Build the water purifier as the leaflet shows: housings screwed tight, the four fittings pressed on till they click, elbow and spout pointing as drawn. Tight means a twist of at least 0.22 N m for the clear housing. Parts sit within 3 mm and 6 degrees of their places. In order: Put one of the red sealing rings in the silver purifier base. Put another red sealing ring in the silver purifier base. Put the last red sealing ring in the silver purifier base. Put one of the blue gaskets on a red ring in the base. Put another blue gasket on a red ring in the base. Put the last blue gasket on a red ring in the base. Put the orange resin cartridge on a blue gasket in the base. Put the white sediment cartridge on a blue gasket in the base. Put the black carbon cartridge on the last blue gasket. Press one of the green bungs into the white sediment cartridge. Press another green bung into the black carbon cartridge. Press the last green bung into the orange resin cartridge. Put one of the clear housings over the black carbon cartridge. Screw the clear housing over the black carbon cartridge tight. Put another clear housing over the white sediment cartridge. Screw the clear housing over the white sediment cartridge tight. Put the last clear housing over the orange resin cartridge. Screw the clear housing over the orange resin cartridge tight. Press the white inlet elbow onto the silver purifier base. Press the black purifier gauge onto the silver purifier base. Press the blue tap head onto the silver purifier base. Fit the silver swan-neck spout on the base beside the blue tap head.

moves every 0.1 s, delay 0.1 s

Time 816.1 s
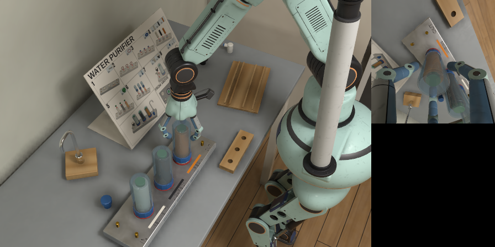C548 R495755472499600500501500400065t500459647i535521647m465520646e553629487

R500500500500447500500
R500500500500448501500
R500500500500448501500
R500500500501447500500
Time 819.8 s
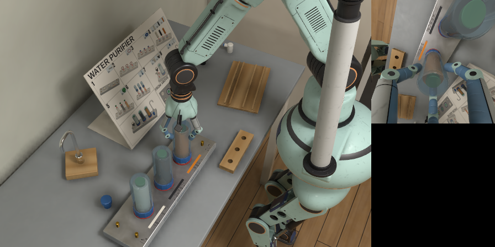C548 R495755471499600500424500564051t500466647i530516647m471517646e552629487

R500500501500553500500
R500500501500554500500
R501500501500554500500
R501500501500553500500
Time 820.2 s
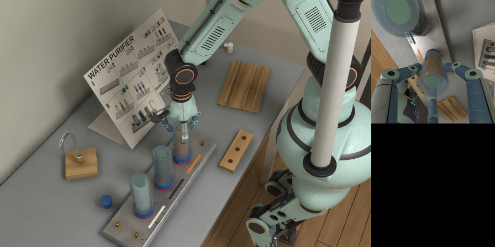C548 R495755472499600500494500600051t500466647i529516646m471517646e552630487

R500500501500553500500
R500500500500553500500
R501500500500549500500
R501500500500531500500
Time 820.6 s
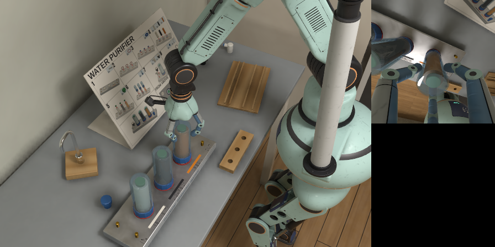C548 R495755472499600500568500573051t500466647i529516646m470516646e552630487

R500500500500511500500
R500500500500502500500
hold
Rt500509498i489495497m510493497
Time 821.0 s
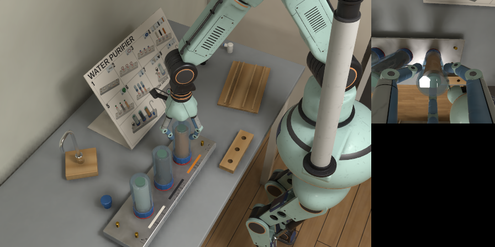C548 R495755472499600500586501551051t500466647i529516646m470516646e552630487

R500500500500499500500t500503499i496498499m503497499
Rt500499500i501500500m499501500
R500500500500498500500t500497500i503501500m497502500
R500500500500494500500t500495500i504502500m496503500
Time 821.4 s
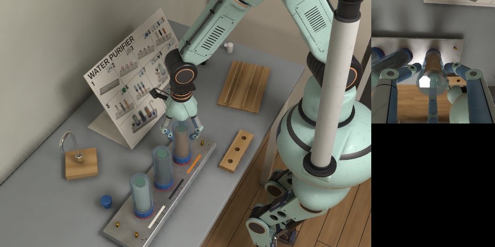C548 R495755472499600500585501552055t500464647i530517647m469517647e552630487

R500500500500476500500t500495500i505503500m496503500
R500500500500457500500
R500500500500449500500t500499500m499501500
R500500500500447501500
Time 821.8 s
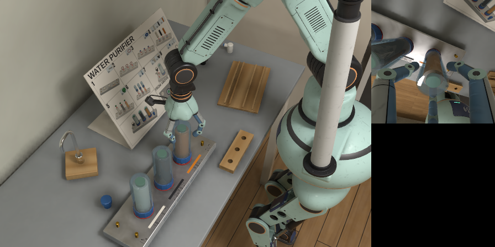C548 R495755472500600500554500584065t500459647i535520647m465520647e552630487

R500500500500447501500
R500500500500447500500
R500500500500447500500
R500500500500447500500
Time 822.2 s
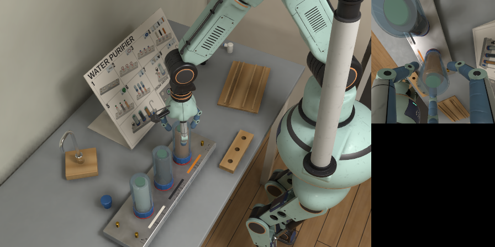C548 R495755472500600500476500597065t500459647i535520647m465520647e552630487

R500500500500447500500
R500500500500447501500
R500500500500447501500
R500500500500447500500
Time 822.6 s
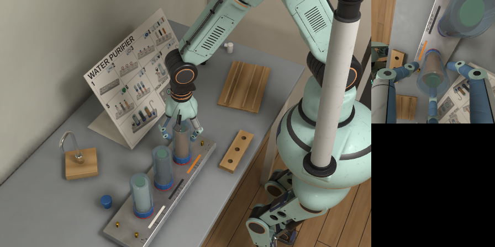C548 R495755472499600500414499550065t500459647i535520647m465520647e552630487

R500500500500447500500
R500500500500447500500
R500500500501447500500
R500500500500448500500
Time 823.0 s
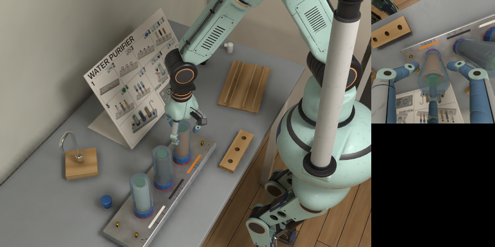C548 R495755472500600500404500472065t500459647i535520647m465520647e552630487

R500500500500448500500
R500500500500447501500
R500500500500447501500
R500500500500447500500
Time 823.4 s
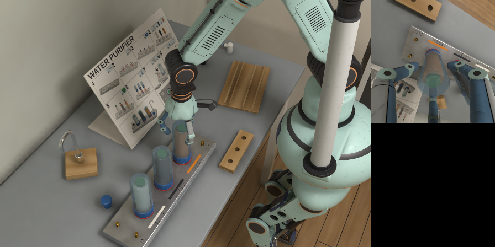C548 R495755472499600500453499412065t500459647i535520647m465520647e552630487

R500500500500447500500
R500500500500447501500
R500500500500447501500
R500500500501447500500
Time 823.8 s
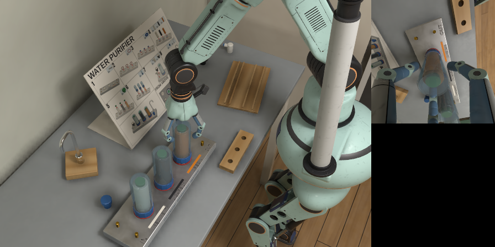C548 R495755472499600499531500405065t500459647i535520647m465520647e552630487

R500500500501447500500
R500500500500448500500
R500500500500447501500
R500500500500451501500
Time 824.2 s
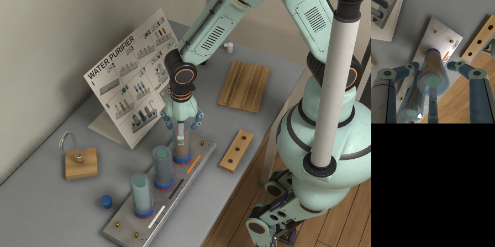C548 R495755472500600500590500456065t500459647i535520647m465520647e552630487

R500500500500469500500
R500500500500489500500
hold
hold
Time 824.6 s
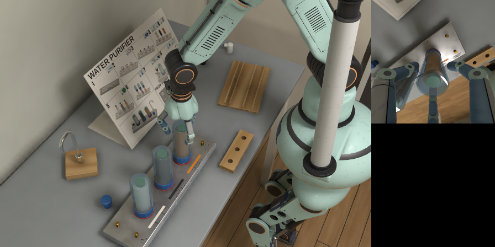C548 R495755472499600500600501493065t500459647i535520647m465520647e552630487

Rt500506500i495497500m505497500
Rt500512500i490494500m510494500
Rt500512500i490494500m510494500
Rt500503500i489494500m504498500
Rt500504498i496498498m505497498
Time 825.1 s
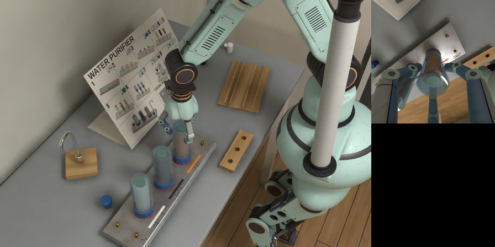C548 R495755472499600500600501492053t500466648i530517647m469518647e552630487

Rt500509497i491495496m510494496
Rt500514495i487492494m516491494
Ri486492495
R500500500500504500500
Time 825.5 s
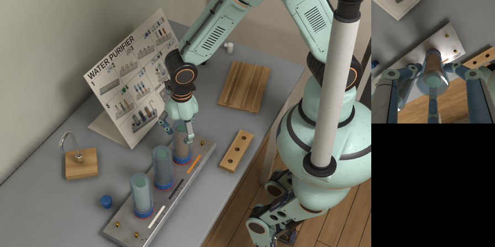C548 R495755472499600500600501492051t500467647i529517647m470517647e552630487

R500500500500523500500
R500500500500542500500
R500500500500551500500
R500500500500553499500
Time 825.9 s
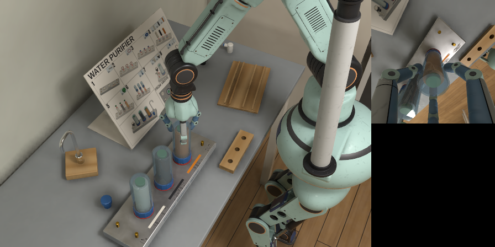C548 R495756472499600500587501452051t500467647i529516647m470518647e552630487

R500500500500554499500
R500500500500554500500
R500500500500553500500
R500500500500554500500
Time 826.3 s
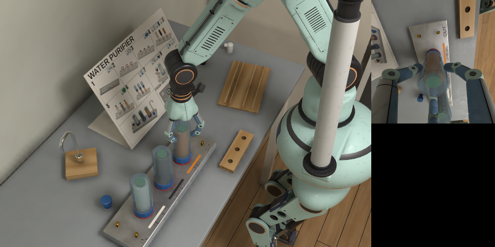C548 R495756472500600500525500403051t500467646i529517647m470518647e552630487

R500500500500553500500
R500500500500554500500t500511497i485493495m514489495
R500500500499553500500
R500500500499554500500
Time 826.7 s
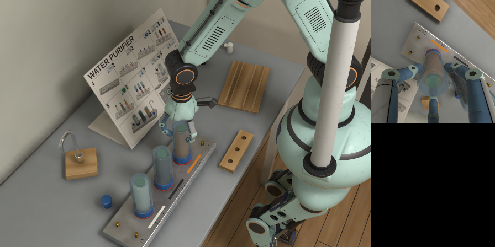C548 R495756472499600500447500415051t500467646i529517647m470518647e552630487

R500500501500554499500
R500500501500553499500
R500500501500553500500
R500500501500553500500
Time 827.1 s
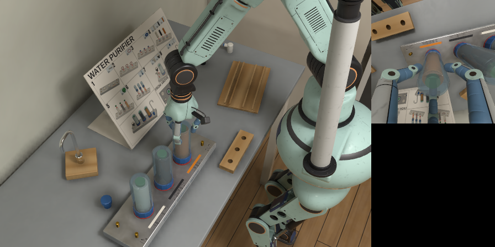C548 R495756471500600500402500480051t500467647i529517647m470517647e552630487

R500500501500553500500
R500500501499553500500
R500500501499553500500
R500500501500554500500
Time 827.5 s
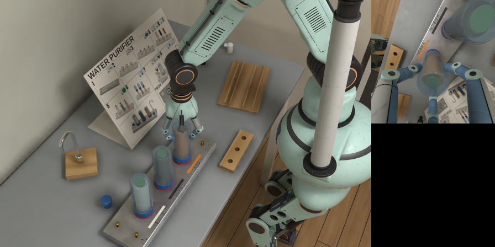C548 R495756471499600500417500556051t500467647i529516647m471517647e552630487

R500500501500554499500
R500500501500553500500
R500501501500553500500
R501500501500553500500
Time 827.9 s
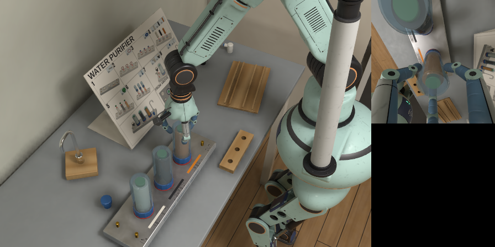C548 R495756472499600500484500599051t500466647i529516647m470517647e552630487

R501500501500554500500
R500501500500554500500
R500500500500553500500
R500500500500549500500
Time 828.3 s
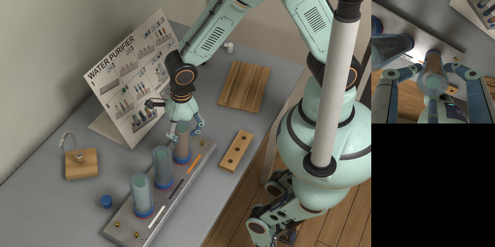C548 R495756472499600500561501579051t500466647i529516647m470517647e552630487

R500501500500531500500
hold
hold
R500500500500500500500
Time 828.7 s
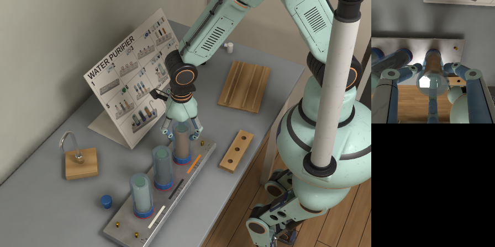C548 R495756472499600500586501552051t500466647i529516646m470517647e552630487

Rt500510497i489495496m511493496
Rt500503499i496498499m504498499
R500500500500499500500t500499500i501501500m499500500
R500500500500498500500t500497500i503502500m497501500
R500500500500494500500t500495500i504502500m496502500
R500500500500476500500t500494500i505503500m495503500
R500500500500457500500t500496500m497502500
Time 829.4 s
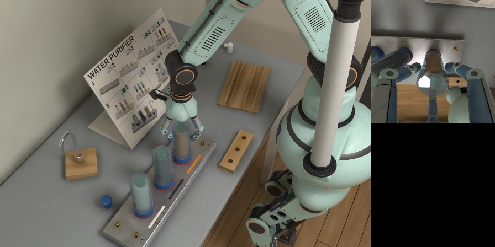C548 R495756472499600500583501555058t500463647i532518647m467518647e552630487

R500500500500449500500t500499500i502501500m499501500
R500500500500447500500
R500500500500447501500
R500500500500447501500
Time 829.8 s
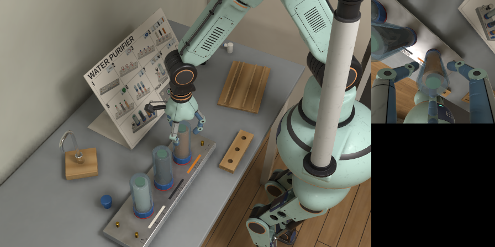C548 R495756472500600500527500596065t500459647i535520647m464520647e551630487

R500500500500446500500
R500500500500447500500
R500500501500448500500
R500500501500447500500
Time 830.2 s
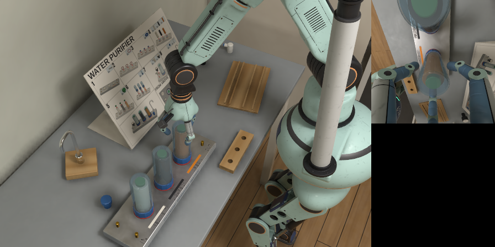C548 R495756472500600500449500586065t500460647i535520647m464520647e552630487

R500500500500447500500
R500500500500447501500
R500500500500447501500
R500500500500448500500
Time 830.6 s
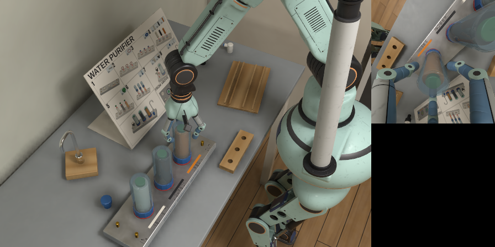C548 R495756472499600500402499522065t500460647i535520647m464520647e552630487

R500500500500447500500
R500500500500446500500
R500500500501447500500
R500500500501447501500
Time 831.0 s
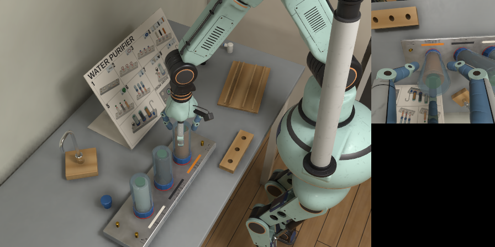C548 R495756472500600499416499445065t500460647i535520647m464520647e552630487

R500500500500447501500
R500500500500448500500
R500500500500447500500
R500500500500447500500
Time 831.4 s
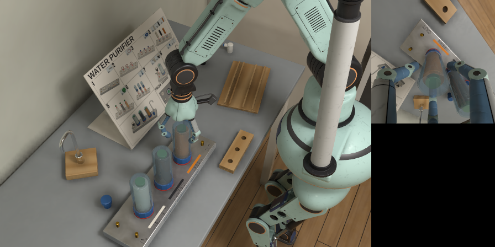C548 R495756472499600500481499402065t500460647i535520647m464520647e552630487

R500500500500447500500
R500500500501447501500
R500500500500447501500
R500500500500447500500
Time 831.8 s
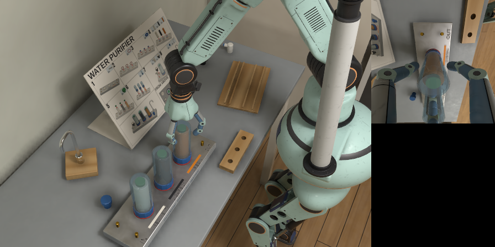C548 R495756472499600500558500418065t500460647i535520647m464520647e552630487

R500500500500447500500
R500500500500450500500
R500500500500469501500
R500500500500490501500
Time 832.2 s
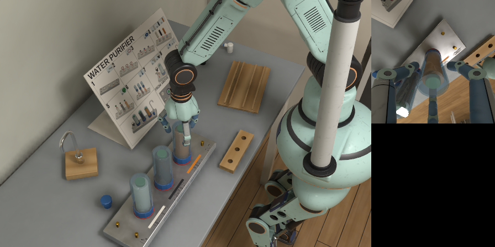C548 R495756472500600500599500483065t500460647i535520647m464520647e551630487

hold
hold
Rt500513500i490494500m511495500
hold
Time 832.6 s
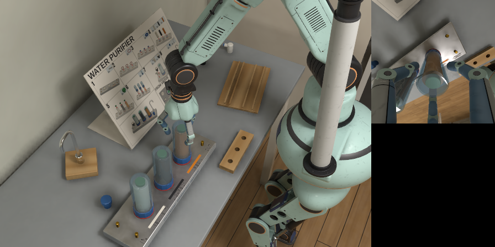C548 R495756472499600500600501492064t500460647i535520647m465520647e552630487

Rt500513500i489494500m511494500
Rt500504498i498499499m503498498
Rt500508497i492496497m509494497
Rt500512495i487493494m514491494
R500500500500511499500t500514495i486492494m516490494
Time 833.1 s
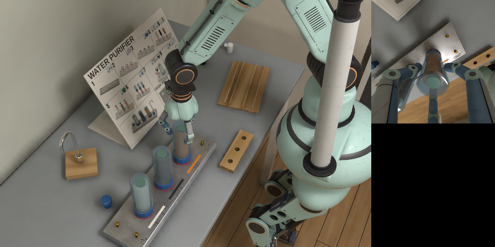C548 R495756472499600500600501492053t500466647i529517647m469518647e552630487

R500500500500532499500i486492495
R500500500500546500500
R501500500500551500500
R500500500500552500500
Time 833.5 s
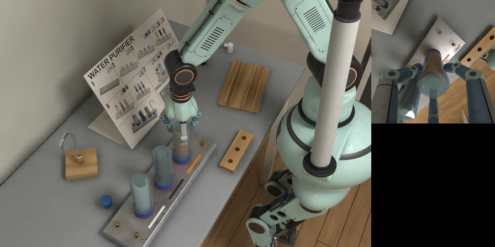C548 R495756472500600500588500453051t500467647i529516646m470518647e551630487

R500500500500551499500
R500500500500551499500
R500500500500551500500
R500500500500551500500m514488495
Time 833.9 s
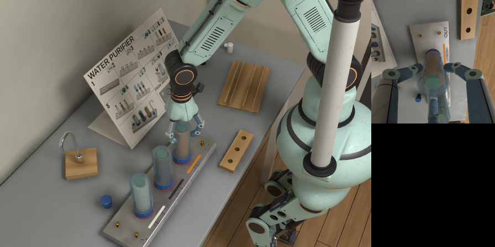C548 R495756472500600500529500404051t500467647i529517646m470519647e551630487

R500500500500552500500
R499500500500552500500
R499500500500551500500
R499500500499551499500
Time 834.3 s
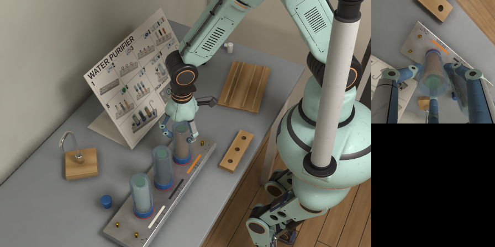C548 R495756472499600500454500411051t500467647i529516647m471518647e552630487

R499500501499551499500
R499500501500552500500
R500500501500551500500
R500500501500551500500i484493495m513488495
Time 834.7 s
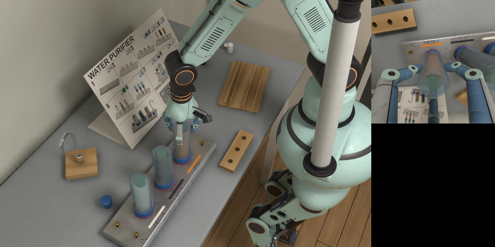C548 R495756471500600500405500469051t500467647i530516647m471518647e551630487

R500500501500551500500
R500500501500552500500
R500499501499551499500
R500499501499551499500
